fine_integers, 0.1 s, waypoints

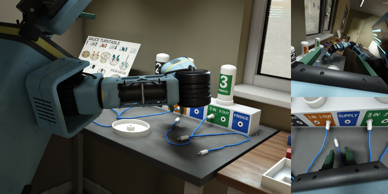R 595 -317 69, 56 9 -83, 14 -99 -1, 33. L 431 50 413, 8 -99 -7, -100 -8 3, 110. Camera -562 -910 467, 81 52 -26, 56 -83 6
59533,-31664,6915,-29442,-1983,-9052,3295,43083,5013,41336,13320,-11978,12077,11000

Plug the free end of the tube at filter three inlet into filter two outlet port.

59204,-31089,6792,-29429,-2059,-8976,3295,43109,5013,41337,13325,-11975,12079,11000
